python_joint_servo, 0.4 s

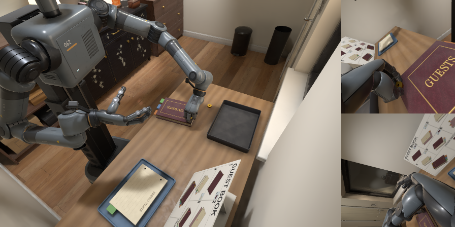R joints -33 22 8 134 -89 34 -127, 430 -171 364, 41 89 21, 87 -31 -38, 96, tips 17 -13 122, 29 106 123, 6 107 125, -18 107 121. L joints 57 36 -68 68 106 -62 -75, 577 78 46, 0 2 -100, 24 97 2, 13, tips 16 -32 123, 25 -63 125, 6 -62 124, -13 -40 62. Torso joints 742. Camera 712 -590 812, -24 64 -73, 95 29 -5
right.servo_j([-0.572, 0.379, 0.137, 2.339, -1.557, 0.593, -2.223])
right.gripper.move(0.096)
right.move_thumb(0.017, -0.013, 0.122)
right.move_index(0.029, 0.106, 0.123)
right.move_middle(0.006, 0.107, 0.125)
right.move_ring(-0.018, 0.107, 0.121)
left.servo_j([0.991, 0.628, -1.187, 1.195, 1.844, -1.076, -1.312])
left.gripper.move(0.013)
left.move_thumb(0.016, -0.032, 0.123)
left.move_index(0.025, -0.063, 0.125)
left.move_middle(0.006, -0.062, 0.124)
left.move_ring(-0.013, -0.040, 0.062)
torso.move(0.742)

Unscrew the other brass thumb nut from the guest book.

right.servo_j([-0.574, 0.378, 0.135, 2.340, -1.558, 0.591, -2.227])
left.servo_j([0.918, 0.847, -1.337, 1.599, 1.359, -0.595, -0.259])
left.gripper.move(0.000)
left.move_thumb(0.021, -0.058, 0.113)
left.move_index(0.024, -0.048, 0.120)
left.move_middle(0.006, -0.048, 0.118)
left.move_ring(-0.013, -0.040, 0.058)
torso.move(0.743)
